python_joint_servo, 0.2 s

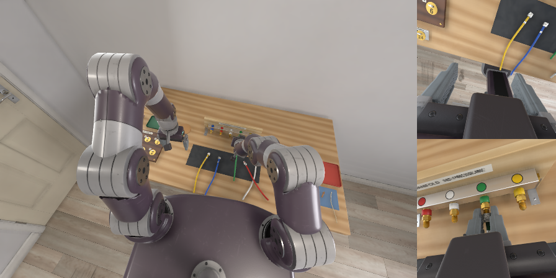R joints -16 56 69 32 31 -25 -9, 586 -90 83, 72 -3 -69, -12 -99 -9, 16. L joints 6 16 31 110 0 23 -6, 379 221 281, 0 0 -100, 0 -100 0, 94. Torso joints 933. Camera 12 12 946, 54 8 -84, 15 -99 0
right.servo_j([-0.277, 0.978, 1.205, 0.562, 0.544, -0.439, -0.157])
right.gripper.move(0.016)
left.servo_j([0.097, 0.278, 0.543, 1.926, -0.002, 0.394, -0.097])
left.gripper.move(0.094)
torso.move(0.933)

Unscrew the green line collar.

right.servo_j([-0.348, 1.054, 1.015, 0.703, 0.861, -0.522, -0.516])
right.gripper.move(0.000)
left.servo_j([0.097, 0.278, 0.543, 1.926, 0.000, 0.395, -0.098])
